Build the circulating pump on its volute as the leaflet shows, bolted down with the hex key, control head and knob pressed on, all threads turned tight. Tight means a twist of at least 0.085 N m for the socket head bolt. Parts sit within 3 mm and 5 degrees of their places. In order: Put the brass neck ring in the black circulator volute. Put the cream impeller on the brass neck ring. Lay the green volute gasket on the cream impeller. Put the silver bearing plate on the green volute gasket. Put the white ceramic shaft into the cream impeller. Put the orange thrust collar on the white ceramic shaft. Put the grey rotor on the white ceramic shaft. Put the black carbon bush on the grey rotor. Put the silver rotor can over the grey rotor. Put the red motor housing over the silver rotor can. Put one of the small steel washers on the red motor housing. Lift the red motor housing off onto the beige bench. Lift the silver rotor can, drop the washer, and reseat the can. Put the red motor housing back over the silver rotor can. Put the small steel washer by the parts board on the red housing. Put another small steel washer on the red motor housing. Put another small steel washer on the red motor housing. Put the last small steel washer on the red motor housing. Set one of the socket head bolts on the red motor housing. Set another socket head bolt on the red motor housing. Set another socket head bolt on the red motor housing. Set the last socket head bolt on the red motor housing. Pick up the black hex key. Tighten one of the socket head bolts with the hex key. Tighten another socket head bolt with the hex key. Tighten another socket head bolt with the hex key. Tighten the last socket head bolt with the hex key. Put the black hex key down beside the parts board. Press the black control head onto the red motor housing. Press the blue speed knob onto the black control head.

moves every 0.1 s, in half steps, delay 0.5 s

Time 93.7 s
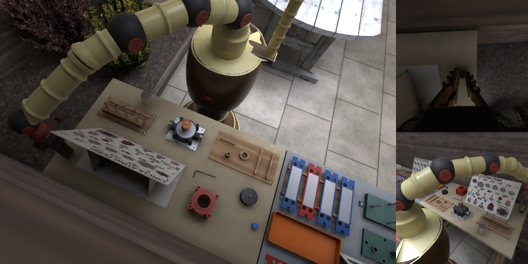C565 R382731329500600500408500539015e462618384

R505482504
R505466513
R506448542
R512440578
R520436602
R530438613
R546446614
R561448608
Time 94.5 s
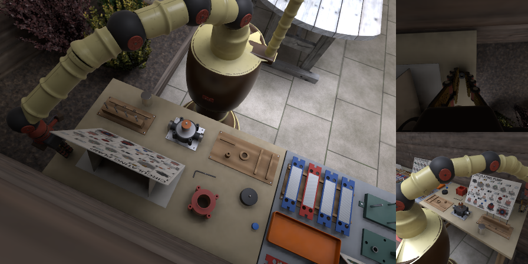C565 R382729330500600500408500539015e462615385

R580452596
R594454584
R611460566
R621464549
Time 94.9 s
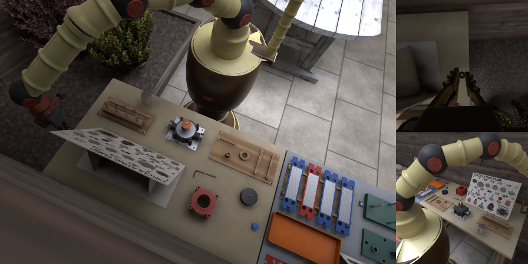C565 R386717349499600499408500539015e466594396

R627470530
R631476517
R633480504
R636482496
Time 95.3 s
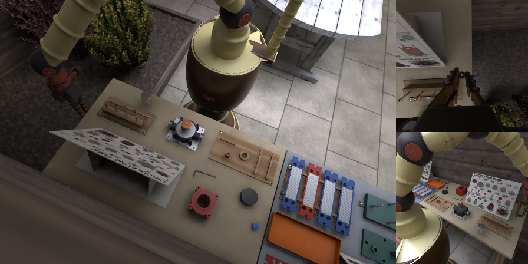C565 R401707369499600499408500539015e476573408

R635486485
R635490481
R634490475
R634492470
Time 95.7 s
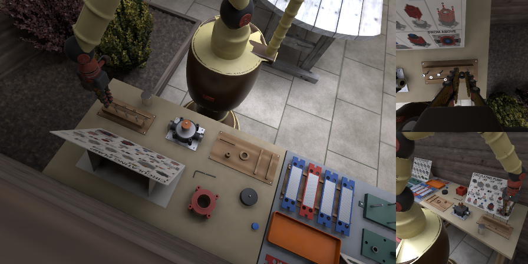C565 R426701376499600499408499539015e493558414

R631496465
R629498461
R628500460
R624500457
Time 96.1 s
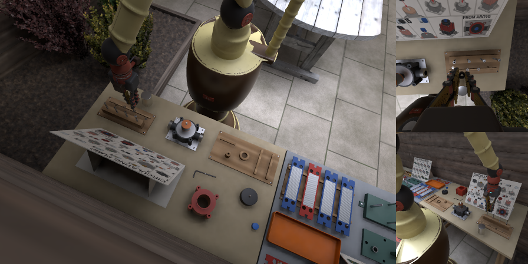C565 R454699374499600500408499539015e509550415

R607500462
R585500469
R560500477
R540500486
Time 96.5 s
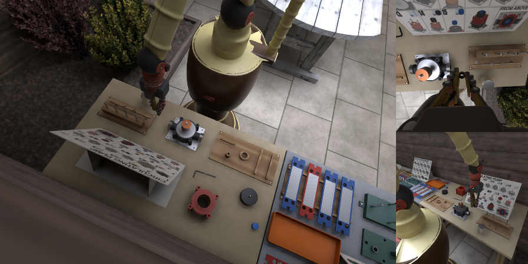C565 R480698367499600501408498539015e523545415

R519498492
hold
hold
hold
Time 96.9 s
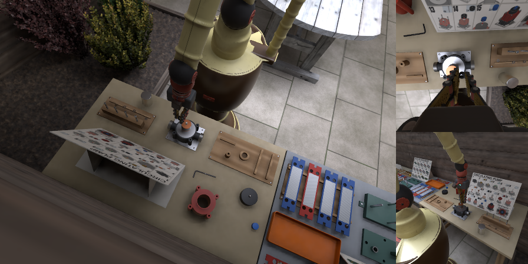C565 R503699360499600501408498539015e533544413

hold
hold
R496498502
hold
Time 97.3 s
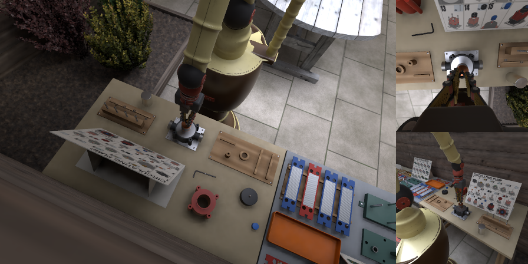C565 R508699358500600500408500539015e535544412

hold
hold
hold
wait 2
R499500503
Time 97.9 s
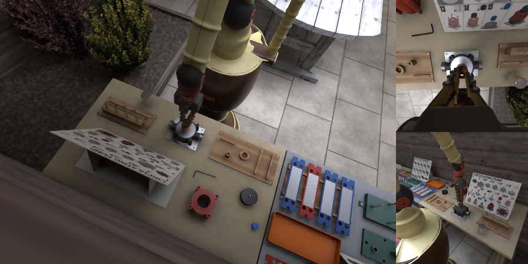C565 R507699358500600500408500539015e534544412

R499504503
R501506502
R501508502
R501508502
R500508504
R500508504
R499508503
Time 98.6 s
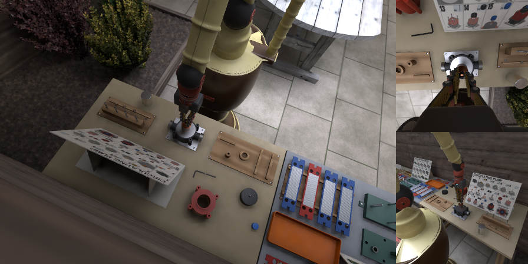C565 R507700358500600500408500539015e534544412

R499508503
R499508503
R499508503
R499506503
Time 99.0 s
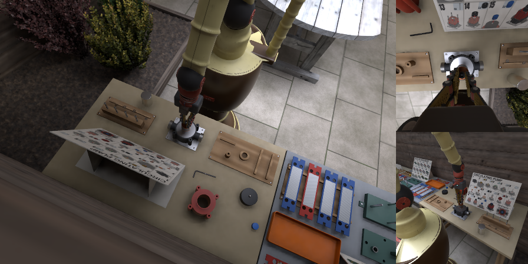C565 R508702357500600500408500539015e533545410

R499498503
hold
hold
hold
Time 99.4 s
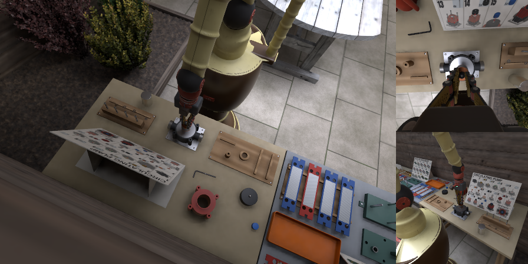C565 R508704358500600500408500539015e533547409

hold
hold
R499498503500500500512
hold
hold
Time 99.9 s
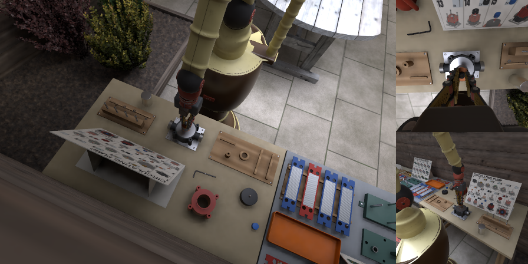C565 R508705358500600500408500539015e532547408

hold
hold
hold
R501496502
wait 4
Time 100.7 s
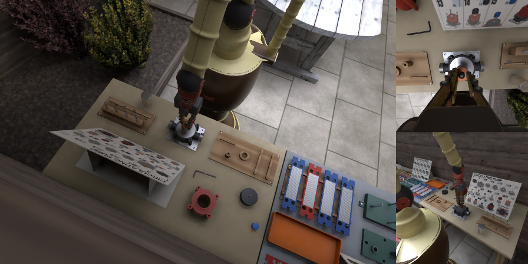C565 R508705358500600500408500539027e532547408

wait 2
R499484503
R496470505
R483458516
R465458532497500499540
R439472552498500501540
R417490571500500500540
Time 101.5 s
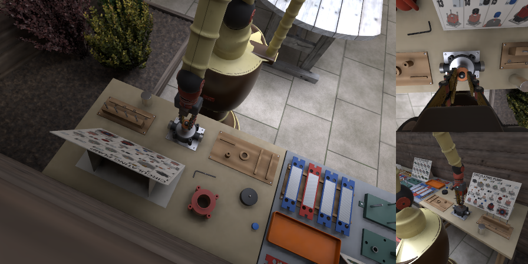C565 R508705358500600500408500539027e532547408

R408506578502500499540
R406518579503500501538
R408526578
R410532579
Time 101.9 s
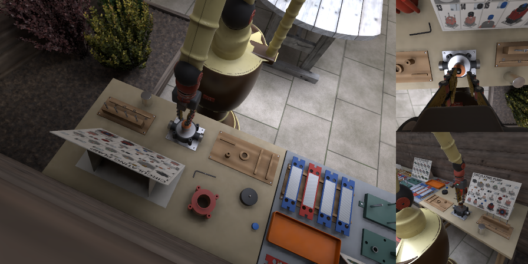C565 R504698360500600499408500539027e534543415

R416538576
R420540572
R432538561
R446534549
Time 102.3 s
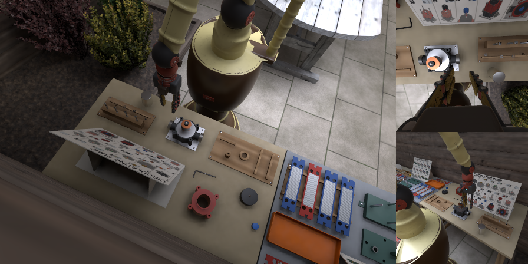C565 R487698375501600499408502538044e527543420

R465524532
R481514519
R494504510
hold
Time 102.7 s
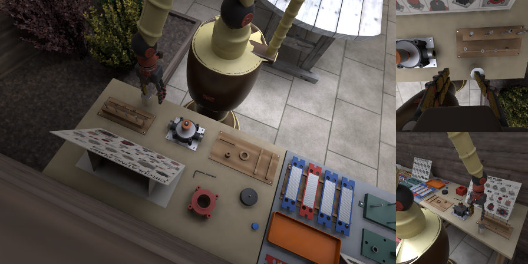C565 R469706390501600499408502538067e514548422

hold
hold
R500498500
hold
